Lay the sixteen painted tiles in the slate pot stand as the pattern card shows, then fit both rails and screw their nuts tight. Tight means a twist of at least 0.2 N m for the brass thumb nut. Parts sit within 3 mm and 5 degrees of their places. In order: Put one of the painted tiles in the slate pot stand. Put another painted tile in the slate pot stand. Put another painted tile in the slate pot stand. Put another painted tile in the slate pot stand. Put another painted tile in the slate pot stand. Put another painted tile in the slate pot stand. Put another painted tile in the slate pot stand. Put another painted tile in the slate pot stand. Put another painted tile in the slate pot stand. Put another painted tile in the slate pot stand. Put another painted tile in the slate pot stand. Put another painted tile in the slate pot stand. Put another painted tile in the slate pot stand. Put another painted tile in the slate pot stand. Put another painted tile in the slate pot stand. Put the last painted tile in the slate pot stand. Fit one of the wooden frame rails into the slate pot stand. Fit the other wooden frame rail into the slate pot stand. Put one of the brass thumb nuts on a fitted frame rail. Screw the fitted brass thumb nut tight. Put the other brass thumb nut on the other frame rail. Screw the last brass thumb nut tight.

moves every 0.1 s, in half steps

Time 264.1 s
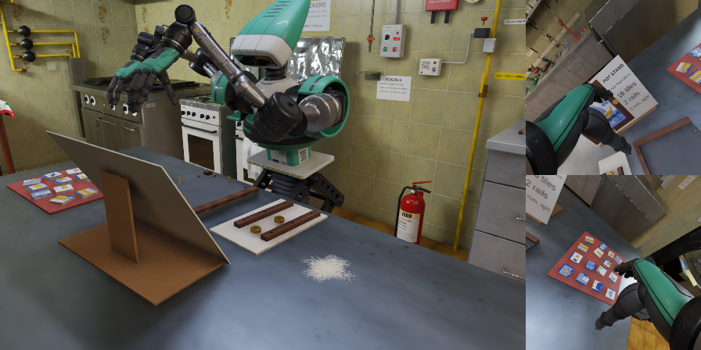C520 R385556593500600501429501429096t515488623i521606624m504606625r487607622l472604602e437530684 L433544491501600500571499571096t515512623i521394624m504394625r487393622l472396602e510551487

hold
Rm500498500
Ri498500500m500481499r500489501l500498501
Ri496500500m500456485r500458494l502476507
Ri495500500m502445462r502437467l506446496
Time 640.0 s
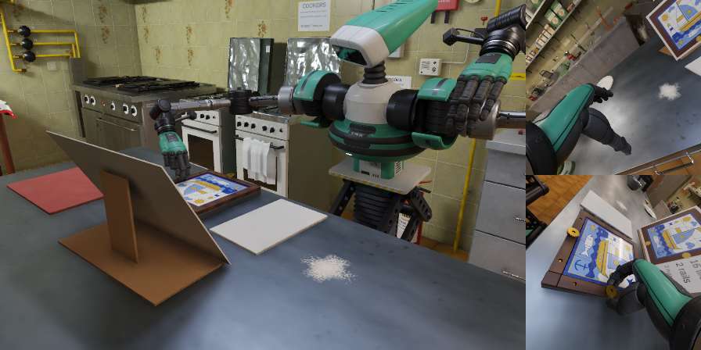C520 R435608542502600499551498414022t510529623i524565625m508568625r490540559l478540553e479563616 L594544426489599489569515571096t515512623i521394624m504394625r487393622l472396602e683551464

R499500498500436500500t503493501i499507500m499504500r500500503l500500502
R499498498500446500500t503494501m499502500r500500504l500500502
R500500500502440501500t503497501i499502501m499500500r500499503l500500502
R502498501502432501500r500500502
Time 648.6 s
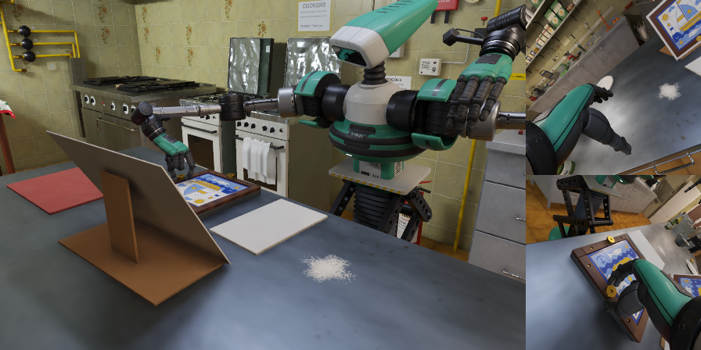C520 R435608542504600500595496469034t514522624i524572626m507571625r490541564l479539557e474565596 L594544426490599489569515571096t515512623i521394624m504394625r487393622l472396602e682551464

Rl500500502
Rt501500500
Rr500500501
Rl500501501
R501500498t500502500i500496500m500497500
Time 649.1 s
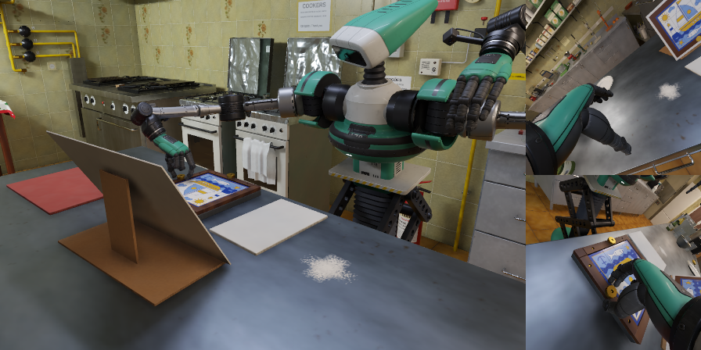C520 R435608542504600500595497469034t515522624i524572626m506571625r490540566l479539559e473565596 L594544426490599489569515571096t515512623i521394624m504394625r487393622l472396602e682551464

R501502498500502500500t500508500i500491500m500491500
Rt500511500i500488500m500489500
R500502500499504502500t500510500i500494500m500494500
R499500502499510502500t500499500m500499499
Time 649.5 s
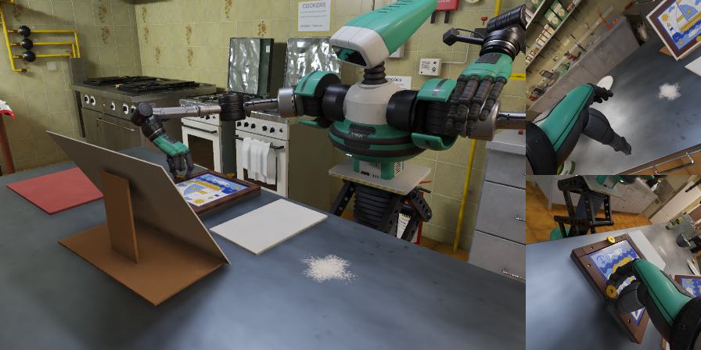C520 R435609542503600500595497468020t515529625i524564627m506564626r490540566l478539560e474565596 L594544426489599489569515571096t515512623i521394624m504394625r487393622l472396602e682551464

R499500502500528500500t501514495i498491496m499493496r500500499l501500499
R501502502500548500500t503527489i497484494m499486493r500500497l501500497
R501500504500578500500t505536483i497481492m499481491
R501500502500598500500t507536483r500500497l501500497
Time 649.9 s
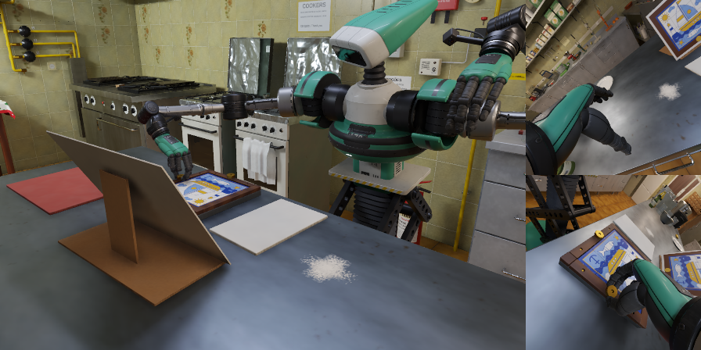C520 R435609542503600500577498437017t510531623i524561625m506564625r490540564l479539557e476565607 L594544426490599489569515571096t515512623i521394624m504394625r487393622l472396602e682551464

R500498500498594499500t511536483i497481493m499479490r500500497l501500497
R499498498498574499500t515535484m499478490
R499498498498542499500t518533485i495483493r500500497l500500498
Rt519531486i495487494m498481491r499500497l500500498
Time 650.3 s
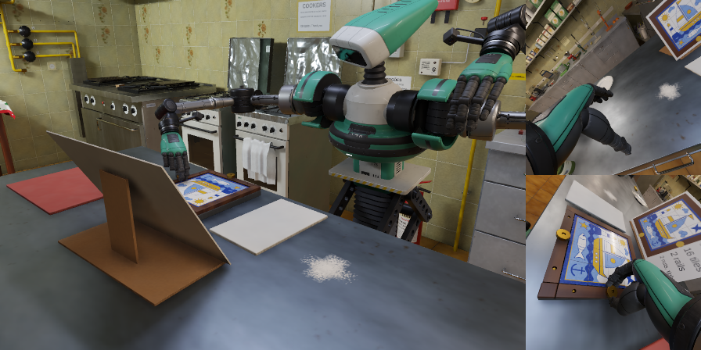C520 R436609542502600499535498406014t505532623i525558625m508564626r491540561l480539555e482562622 L595544426489599489569515571096t515512623i521394624m504394625r487393622l472396602e682551464

R498498499499504502500t519527489i496489495m497483492l500500498
Rt520524491i498490496m497485493r500501497l500501498
Rt519523492i498491497m497485494r500501498
Rt517523492m498484493l500501499
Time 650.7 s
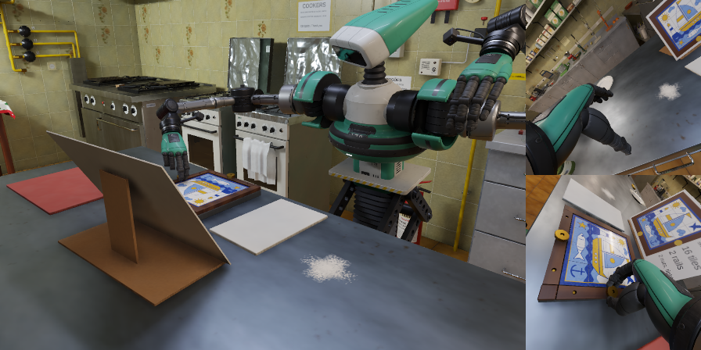C520 R436609542502600499534498406016t517531624i524559625m507565626r490541557l479540552e482561623 L595544426489599489569515571096t515512623i521394624m504394625r487393622l472396602e682551464

R494500498t506517495i498494498m499488495
Rt496505499i500498500m500496499
Rt492498500i501501500m500501500
Rt491497500i500501500m501502500l500499501
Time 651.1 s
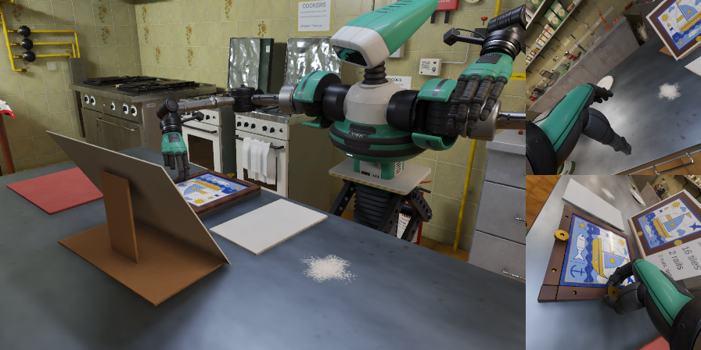C520 R436609542502600499534498406019t517529624i525560625m507566626r490541557l479541552e482561623 L595544426489599489569515571096t515512623i521394624m504394625r487393622l472396602e682551464

Rt493497500i500502500m501502500
R496500499t497498500i500502500m500503500
Rt499495499i500506499m500505499r500500502l501500501
Rt501493499i500510499m499507499l501499502
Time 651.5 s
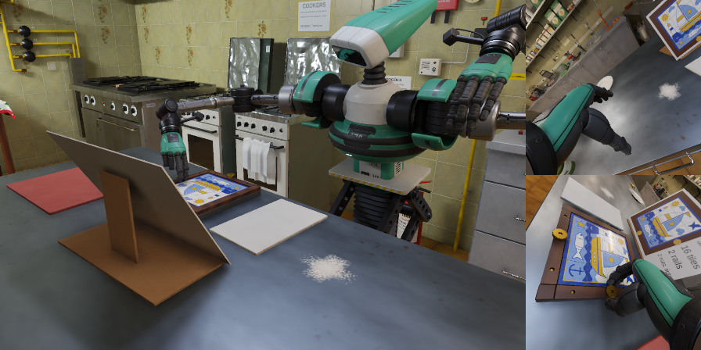C520 R435609542502600498533498406028t512525624i525565625m507570626r490541558l479540553e482561623 L594544426490599489569515571096t515512623i521394624m504394625r487393622l472396602e682551464

Rt502494500i499511499m499504499r500499506l501499505
Rt503497501i499506501m499501500r500499504
Ri499501501
Rr500500502l500500502
Rr500500502
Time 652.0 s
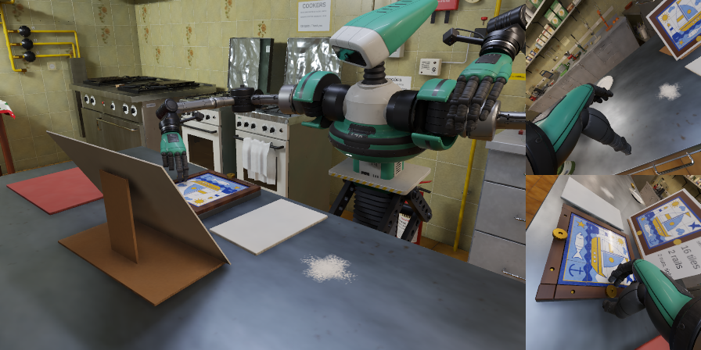C520 R435609542502600498533498406037t514521624i524573625m506573625r490540563l479539557e482561623 L594544426490599489569515571096t515512623i521394624m504394625r487393622l472396602e682551464

Rr500500502
Rr500500502l500501501
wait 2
R500496500t500495500i500505500m500505500
R500490500t500489500i500511500m500511500
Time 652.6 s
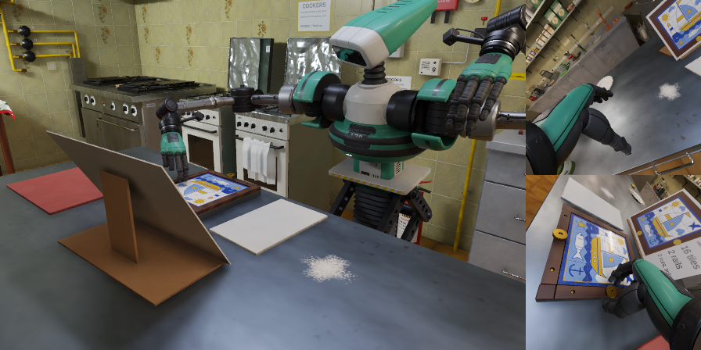C520 R435609542502600498533498406042t515519625i524575626m506575626r490540566l479539559e482561623 L594544426490599489569515571096t515512623i521394624m504394625r487393622l472396602e682551464

R500480500t500485500i500515500m500516500
R500470500t500488500i500512500
R500452500
R502436501
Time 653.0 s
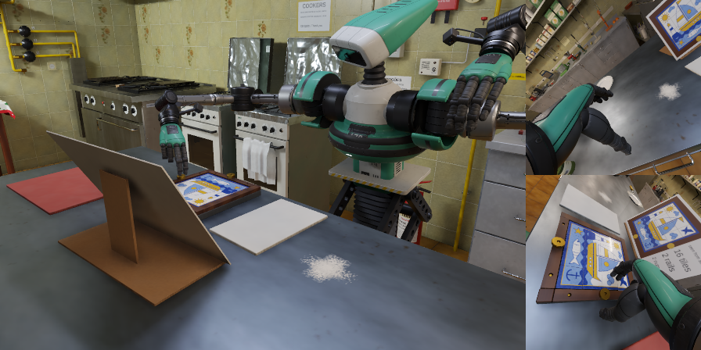C520 R435600542502600498533498406069t515505625i524589626m506589626r490540566l479539559e482561623 L594544426490599489569515571096t515512623i521394624m504394625r487393622l472396602e682551464

R502430501
R502428501e493486490
R499428502e494486490
R499432502
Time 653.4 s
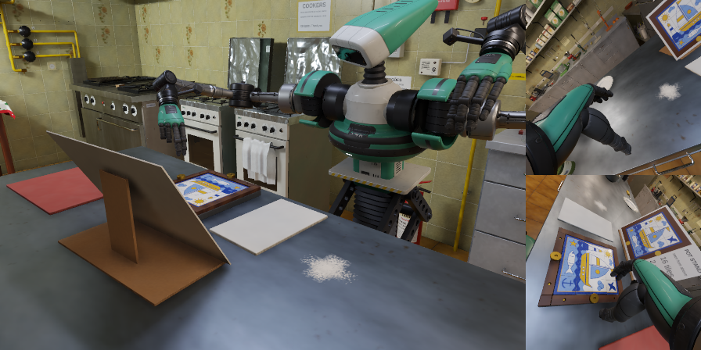C520 R435585542501600498533498406070t515504625i524589626m506589625r490540566l479539559e481558621 L594544426490599489569515571096t515512623i521394624m504394625r487393622l472396602e682551464

R502460501
hold
hold
hold
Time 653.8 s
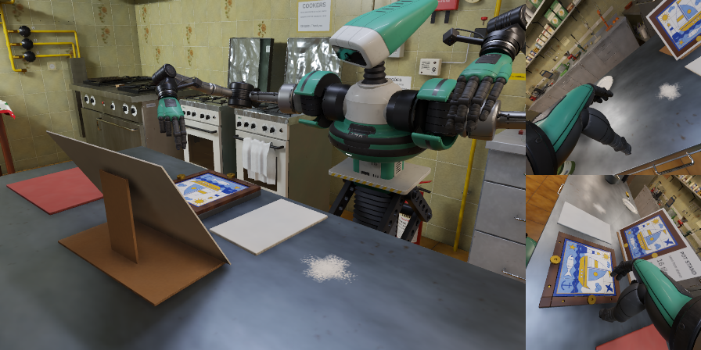C520 R436582542502600498533498406070t515504625i524589626m506589625r490540566l479539559e481557620 L594544426490599489569515571096t515512623i521394624m504394625r487393622l472396602e682551464

hold
R500498500
hold
hold
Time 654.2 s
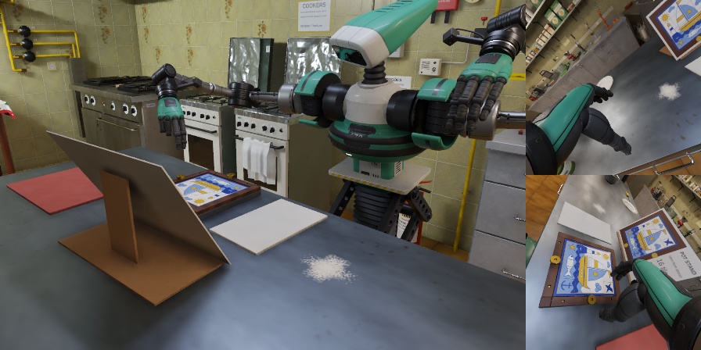C520 R435582542502600499533498406070t515504625i524589626m506589625r490540566l479539559e480557620 L594544426490599489569515571096t515512623i521394624m504394625r487393622l472396602e682551464

hold
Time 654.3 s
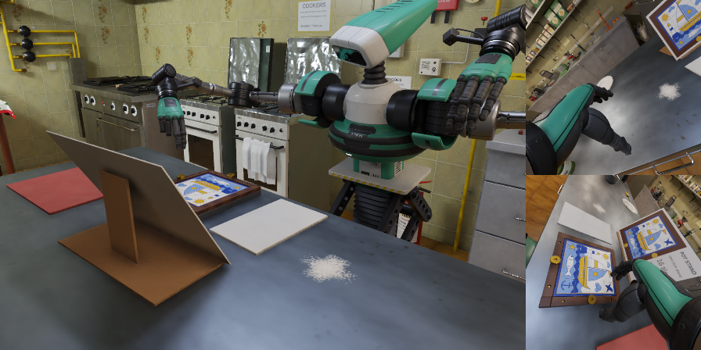C520 R435582542502600498533498406070t515504625i524589626m506589625r490540566l479539559e480557620 L594544426490599489569515571096t515512623i521394624m504394625r487393622l472396602e682551464

R500500500
done
